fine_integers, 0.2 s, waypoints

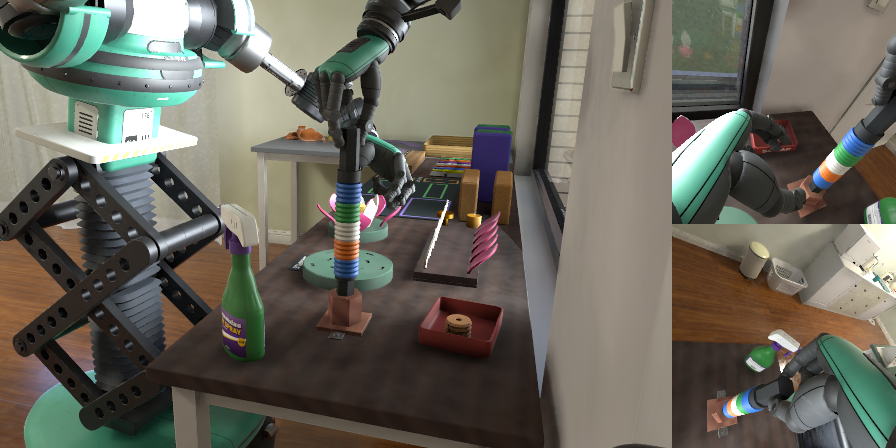R 521 -124 277, 0 -1 -100, -49 -87 1, 10, tips 16 29 124, 15 63 125, 7 45 62, -10 43 56, -22 41 51. L 516 -17 174, 0 -80 -61, -100 -1 1, 55, tips 15 -12 124, 24 -81 125, 6 -82 126, -10 -40 66, -21 -39 60. Base. Camera 800 -821 370, -38 88 -28, 92 40 2
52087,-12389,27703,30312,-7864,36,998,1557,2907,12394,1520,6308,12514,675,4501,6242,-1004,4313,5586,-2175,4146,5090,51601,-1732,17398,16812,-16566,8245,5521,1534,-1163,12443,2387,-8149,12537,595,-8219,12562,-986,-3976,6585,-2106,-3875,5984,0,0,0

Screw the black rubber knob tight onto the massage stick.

52032,-12378,27820,30412,-7467,34,1095,1566,2894,12363,1557,6348,12502,666,4402,6376,-996,4273,5578,-2075,3978,5253,51584,-1773,17458,16840,-16621,8221,5604,1533,-1150,12443,2385,-8168,12538,591,-8197,12558,-990,-3986,6599,-2078,-3866,5975,16,57,-4
